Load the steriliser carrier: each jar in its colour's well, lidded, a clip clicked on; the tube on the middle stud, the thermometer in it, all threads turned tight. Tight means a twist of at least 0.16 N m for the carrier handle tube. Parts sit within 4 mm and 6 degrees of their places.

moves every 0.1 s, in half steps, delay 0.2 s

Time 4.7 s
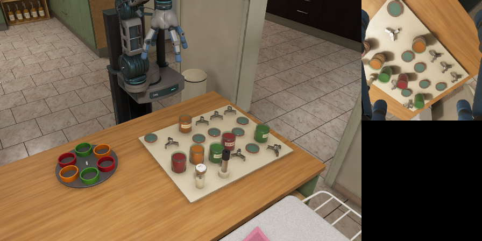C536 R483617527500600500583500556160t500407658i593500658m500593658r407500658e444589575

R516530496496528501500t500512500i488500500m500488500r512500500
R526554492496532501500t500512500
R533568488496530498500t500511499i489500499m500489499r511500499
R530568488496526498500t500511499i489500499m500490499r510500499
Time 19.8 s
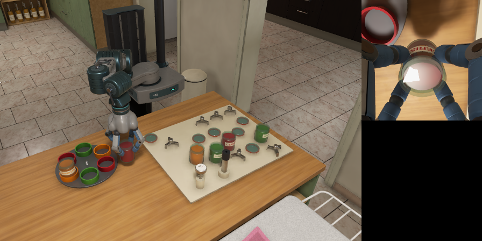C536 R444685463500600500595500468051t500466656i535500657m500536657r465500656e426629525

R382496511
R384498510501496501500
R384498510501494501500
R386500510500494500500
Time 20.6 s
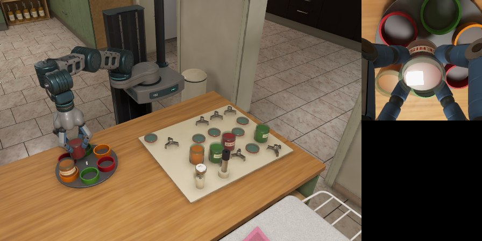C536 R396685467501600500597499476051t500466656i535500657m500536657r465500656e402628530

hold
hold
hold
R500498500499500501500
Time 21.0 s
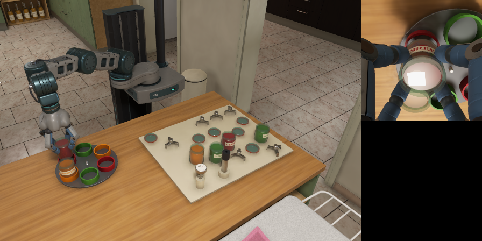C536 R385687468500600501597500476051t500466656i535500657m500536657r465500656e398630531

hold
hold
R501508501t500520493m501466483
R501518501
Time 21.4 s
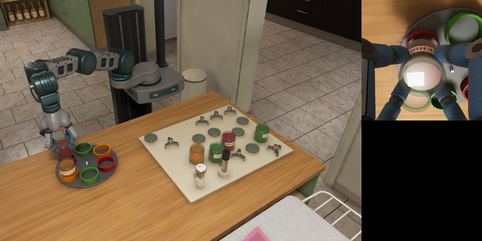C536 R385687468500600500597500476051t500466656i535500657m500536657r465500656e397631531

R499526501
R499528501
R501526501
R501524501
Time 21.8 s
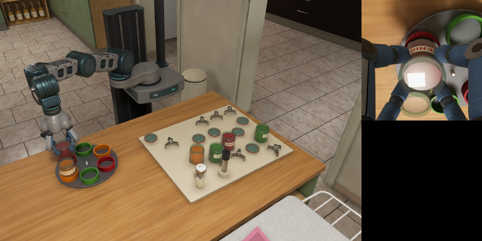C536 R385690468500600500597500476051t500465656i535500657m500536656r465500656e396634531

R500518500
R500512500t500515494i473500488m501473488r525500489
R500504500t500505498i490500497m500491497r509500497
Rt500499500i501500500m500501500r499500500
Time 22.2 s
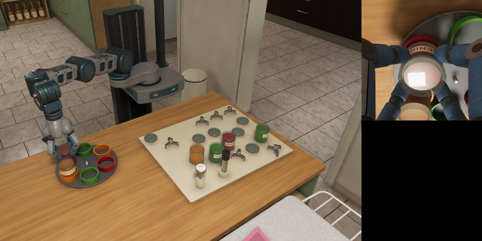C536 R385695469500600500597500476051t500465656i535500657m500536656r465500656e395639530

Rt500497500i503500500m500503500r497500500
Rt500496500i504500500m500504500r496500500
hold
hold
Rt500498500i502500500m500502500r498500500
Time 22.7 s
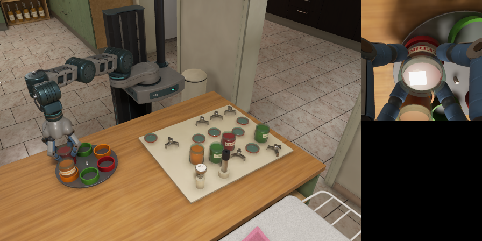C536 R385696468500600500597500476058t500462656i539500657m500539657r462500657e395640530

Rt500498501i502500500r498500500
Rt500498501i502500500r498500500
Rt500498501m500501501r498500501
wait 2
R500484500
R503464500t500497500i503500500m500503500r497500500
R508436500
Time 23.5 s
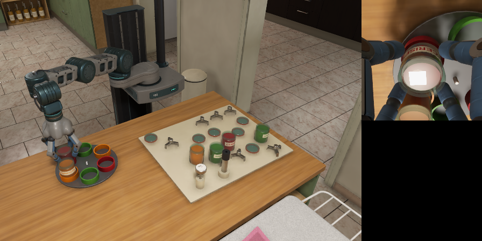C536 R385696468500600500597500476066t500457657i542500657m500543658r457500658e395640530

R523422501r498500500
R552430500500502500500
R585452500500504500500
R605476501500506500500
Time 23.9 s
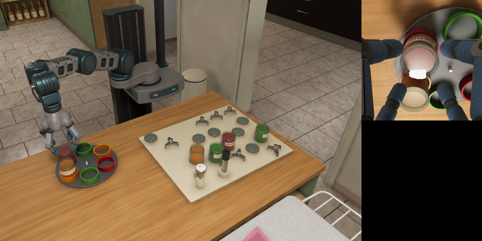C536 R387685469500600500597500476071t500455657i545500657m500545658r455500658e398629531

R609490502501508499500
R610498504501508499500
R612500503501506499500
R612500503501506499500
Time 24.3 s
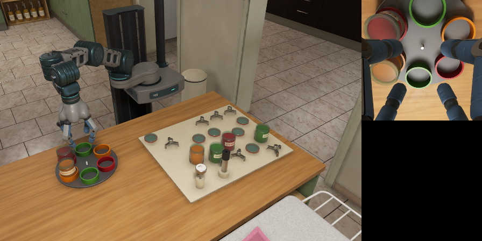C536 R406678469500600499596500472072t500454657i545500657m500546658r455500658e407622532

R612500503501508499500
R612500503501508499500
R610500501500506500500
R610498501500506500500
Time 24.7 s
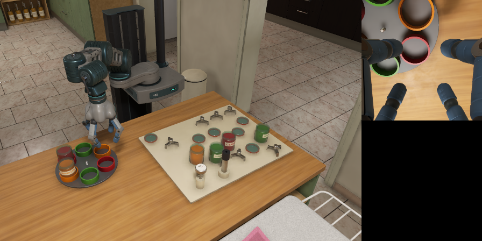C536 R430678469500600500594500467072t500454657i545500657m500546658r455500658e418622531

R610498501500508500500
R610498501500506497500
R610500501499506499500
R610500501500506500500
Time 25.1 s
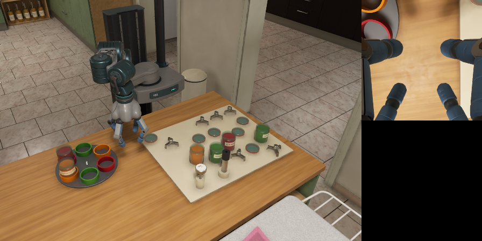C536 R450677469499600500593501463072t500454657i545500657m500546658r455500658e431621529

R612500503500508500500
R612500500500508500500
R610500501500506500500
R610502501499506499500
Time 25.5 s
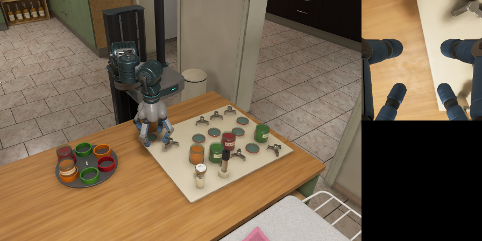C536 R473677470500600500591500458072t500454657i545500657m500546658r455500658e445621527

R610506501499506499500
R602514501497508500500
R595522499499506501500
R569528501500504500500
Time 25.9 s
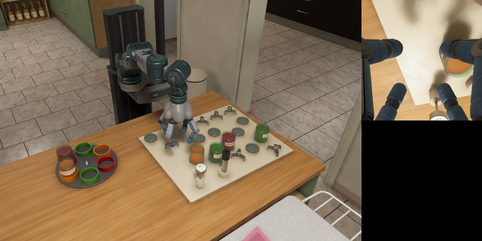C536 R496678470500600501589500454072t500454657i545500657m500546658r455500658e461621525

R542530502
R516520499
hold
hold
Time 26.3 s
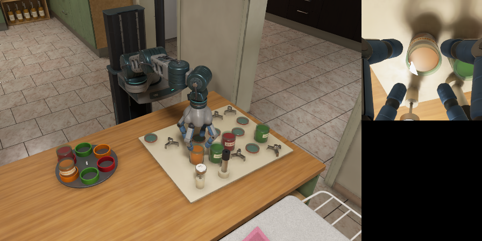C536 R513683470500600501587501450072t500454657i545500657m500546658r455500658e472627523

hold
hold
R500518500
R500538500
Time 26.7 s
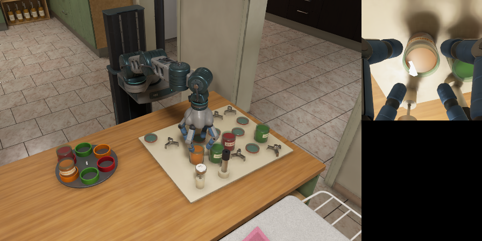C536 R514684470500600500587500450072t500454657i545500657m500546658r455500658e472628523

R497548500
R499544499t500506500i495500500m500494500r506500500
R500532500t500512500i489500500m500488500r512500500
R500518500t500512500i489500500m500488500r512500500
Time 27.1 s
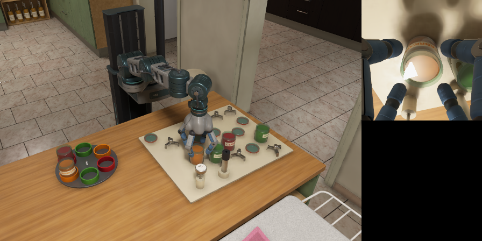C536 R514691470500600500587500450072t500454657i545500657m500546658r455500658e471634522

R500508500t500501500i499500500m500498500r502500500
Rt500506497i491500497m500489496r511500496
Rt500515494i477500491m500475490r524500490
Rt500524489i466500483m500464482r536500482
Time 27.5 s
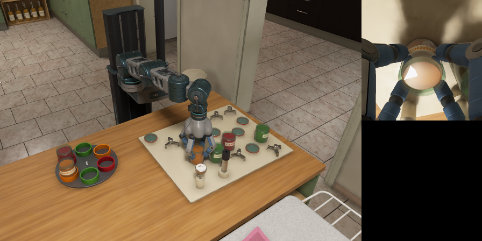C536 R514695470500600500587500450055t500463658i538500657m500537658r463500658e470639522

Rt500522490i467500484m500466483r534500483
R499494501
R491482503t500521491i468500485
R472472505
R442470508
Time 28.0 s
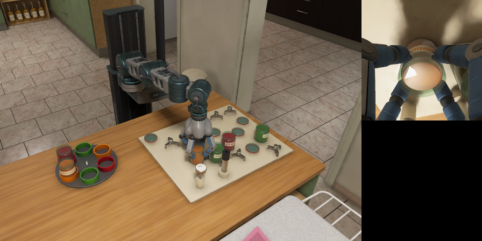C536 R514695470500600500587500450051t500465656i535500656m500535657r465500657e470639522

R413472510
R396478512500502500500
R388484514500504500500
R385488514500504500500
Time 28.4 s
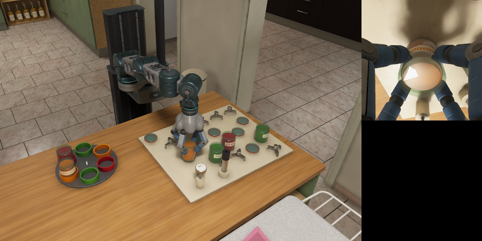C536 R504690471500600500587500450051t500465656i535500656m500535657r465500657e462634524

R385488514501504499500
R386490516503504500500
R386492516503504500500
R385492514501504501500
